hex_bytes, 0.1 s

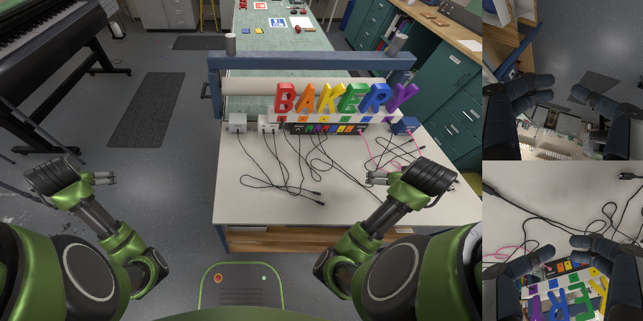R 485 585 319, -11 87 49, -98 -19 11, 18, tips 0 -18 130, 12 17 130, -12 17 130. L -488 586 320, 12 87 48, -98 19 -10, 21, tips 0 20 130, 12 -18 131, -12 -18 131. Base. Head 0 55. Camera 709, 0 82 57, 100 0 0

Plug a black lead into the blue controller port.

7F68057E4800800800DB78008008008008008008008008007F27FA7E8800800800D64800800800800800800800800800800800800800800
